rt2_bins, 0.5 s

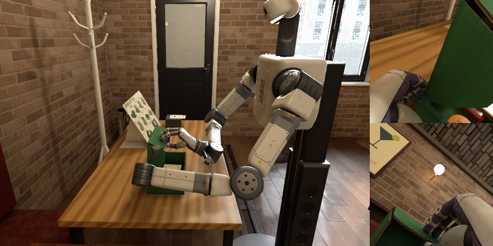R 530 55 1005, 97 1 -23, 23 0 97, 10, tips 15 36 124, 21 60 125, 4 62 126, -13 59 123, -27 61 109. L 565 132 866, -43 -58 -69, -84 54 6, 82, tips 15 1 124, 21 -95 125, 4 -95 125, -13 -96 122, -27 -93 108. Base. Camera 418 993 1413, 2 -94 -33, -100 -2 0

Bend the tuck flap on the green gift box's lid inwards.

0 128 128 123 127 131 127 255 128 126 128 127 131 128 128 130 128 128 130 128 128 130 128 128 128 128 128 128 128 42 128 128 128 128 128 128 128 128 128 128 128 128 128 128 128 128 128 128
